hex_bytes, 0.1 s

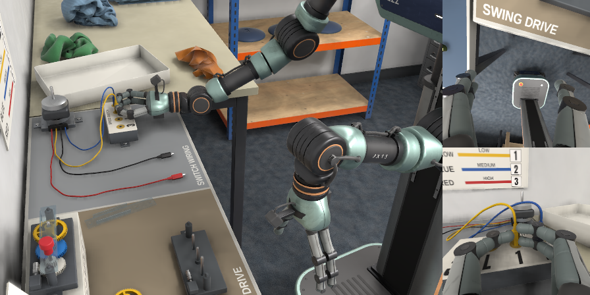R -286 669 1191, -99 0 -15, -15 -2 99, 3, tips 0 -12 130, 12 8 131, -12 10 131. L 151 657 633, 0 100 0, -46 0 89, 126, tips 0 75 145, 12 -74 147, -12 -74 147. Base. Camera 724, 1 56 83, 100 -1 0

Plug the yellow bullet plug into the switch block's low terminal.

80F8027FE800800800FFF800800800800800800800800800800800800800800800000800800800800800800800800800800800800
